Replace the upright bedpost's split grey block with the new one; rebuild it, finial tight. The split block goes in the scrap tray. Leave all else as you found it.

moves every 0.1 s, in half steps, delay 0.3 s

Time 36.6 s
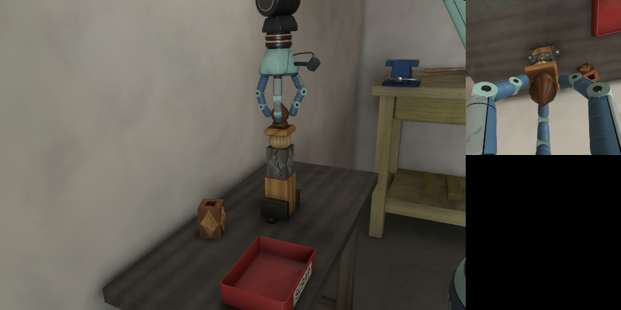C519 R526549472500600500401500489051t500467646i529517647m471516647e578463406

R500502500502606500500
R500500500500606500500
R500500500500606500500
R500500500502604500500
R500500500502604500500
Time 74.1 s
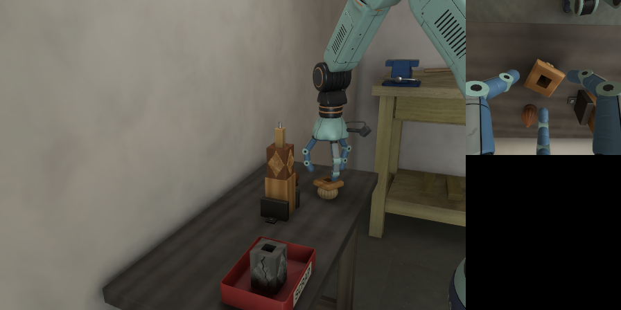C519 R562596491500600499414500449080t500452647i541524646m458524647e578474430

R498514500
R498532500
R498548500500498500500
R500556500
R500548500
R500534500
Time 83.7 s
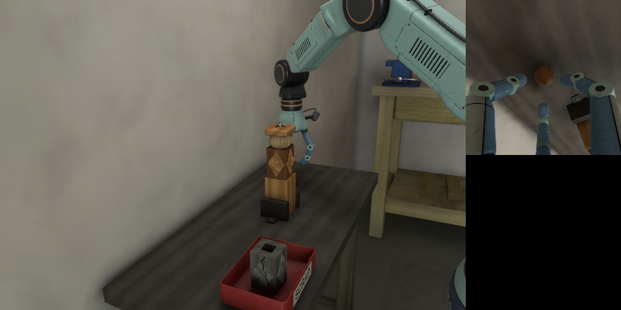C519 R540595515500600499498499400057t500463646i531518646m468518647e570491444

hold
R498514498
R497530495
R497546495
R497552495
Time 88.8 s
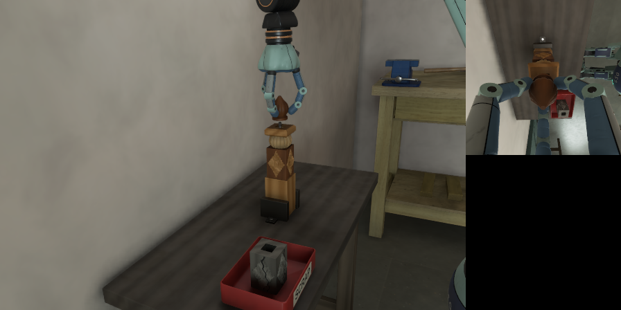C519 R526548472500600500547500412035t500474646i523513646m479512646e578463406

R500508500500502500500
R500504500500522500500
R500502500502546500500
R500502500502572498500
R500500500500594498500
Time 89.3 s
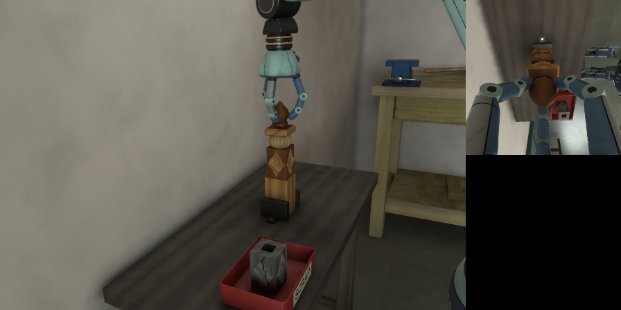C519 R526550471500600500541500409035t500474646i523513646m479512646e578463407

R500500502500604500500t500508497i489494495m509495496
R500502502500606500500t500510497i488494495m510494496
R500502502502606500500t500510496i487493494m511493495
R500500502502604500500
R500500500500604500500
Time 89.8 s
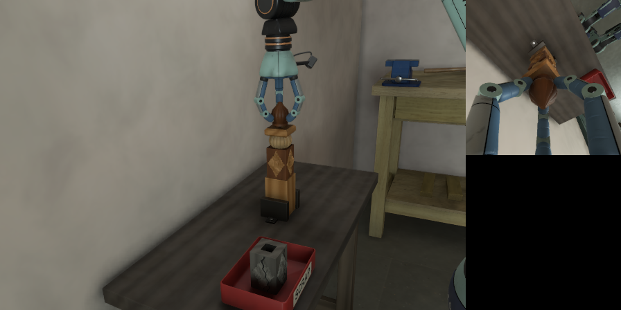C519 R526550472500600500457500410035t500474646i522513646m479512645e578463407

R500500500500604500500
R500500500500606500500
R500500500500606500500
R500500502500606498500
R500500500500606498500
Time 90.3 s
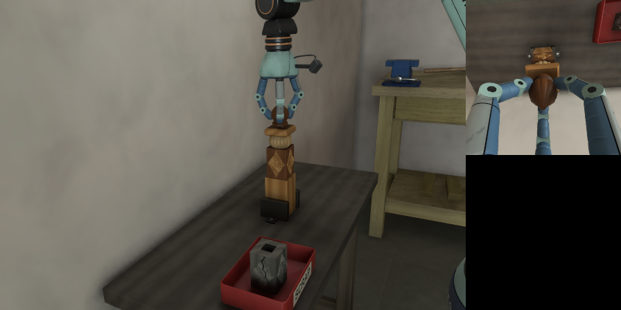C519 R526550472500600500403500476034t500474646i522513646m479512645e578463407

R500500500502604500500
R500500500502604500500
R500500500500606500500
R500500500500604500500
R500500500502606500500
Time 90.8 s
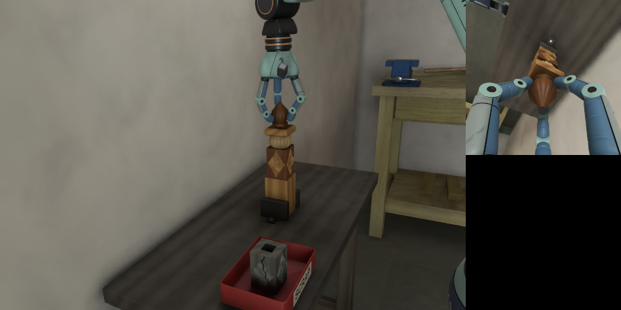C519 R526551472500600500436500576034t500474646i522513645m479511645e578463407

R500500500502606500500i489494496
R500500500500604500500
R500500500500604500500
R500500500502604498500
R498500500502606498500
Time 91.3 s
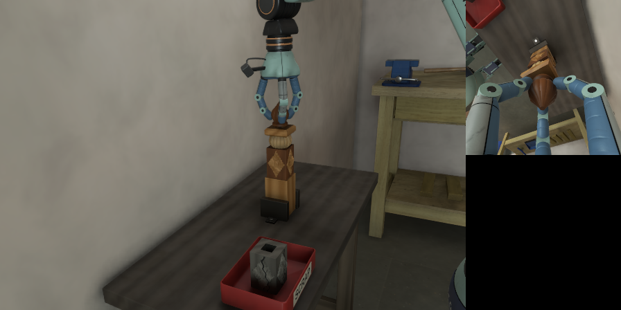C519 R526551472500600500529500596034t500474646i522513646m479511645e578463407

R498500500502606500500
R500500500502604500500
R500500500500604500500
R500500500500606500500
R500500500502604500500
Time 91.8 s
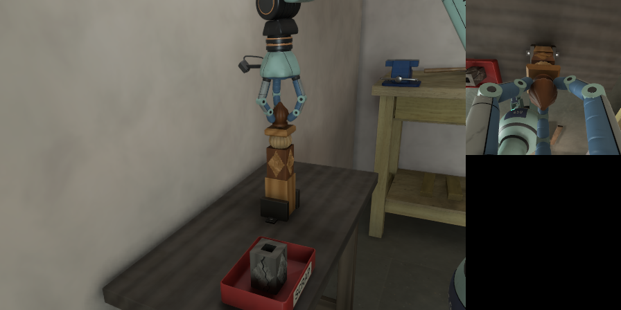C519 R526551472500600500596500527035t500474646i522513646m479512645e578463407

R498500500502600500500
R500500500500576500500
R500500500500548500500i488493495
R500500500500524500500t500508498i490494496m508494497
Rt500506498i492495497m506495497
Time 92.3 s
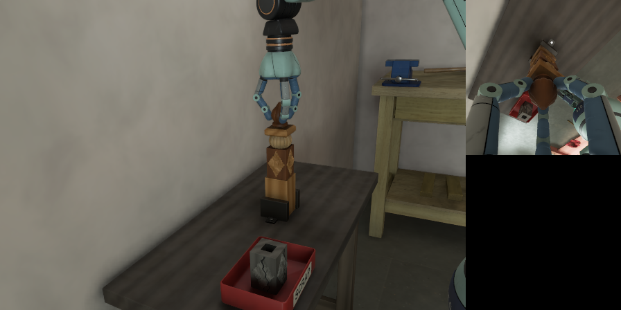C519 R526551471500600500583500445035t500474646i522513646m479512645e578463406

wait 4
R500502502
hold
hold
R500502500500496500500t500506498i493496497m506496498
R500502500500490500500t500502499i498498499m502499499
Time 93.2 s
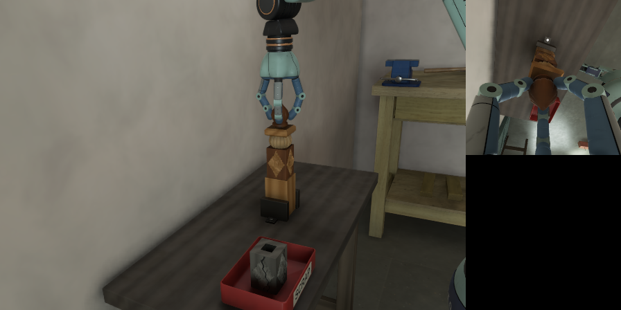C519 R526551471500600500574500433035t500474646i522513646m479512645e578463407

R500502500500476500500t500499500i501500500m499501500
R500502500500458500500t500497500i503501500m497502500
R500500500500430500500t500495500i505502500m496503500
R500500500500406500500i504502500
R500500500498398500500i503502500m497502500
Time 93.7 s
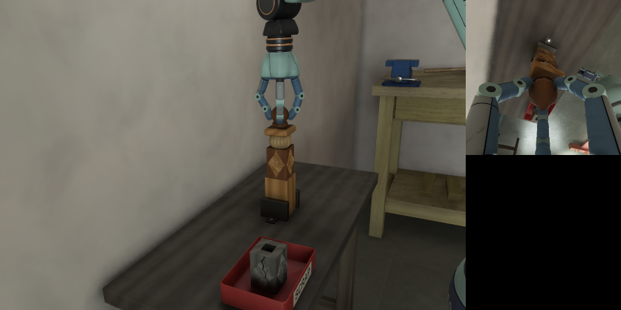C519 R526551472500600500589500454040t500472646i524514646m476513645e578463407

R500500500498396500500t500498501i502501501m497502501
R500498502500394500500
R500498502500394500500
R500500500498394500500i501500500m499501500
R500500500498394500500
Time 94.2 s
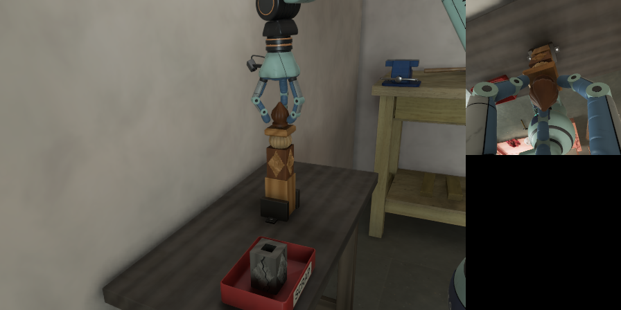C519 R526551472500600500592500539049t500467647i528516647m472516646e578463407

R500500500500396502500
R500500500500394502500
R500498500498394500500
R500498500498394500500
R500500502500396500500
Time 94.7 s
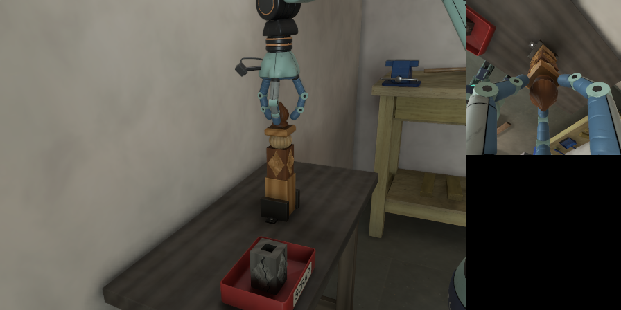C519 R526551472500600500506500600051t500467647i529516647m471516646e578463406

R500500500500394500500
R500500500498396500500
R500500500498396500500
R500500500500396500500
R500500500500396500500
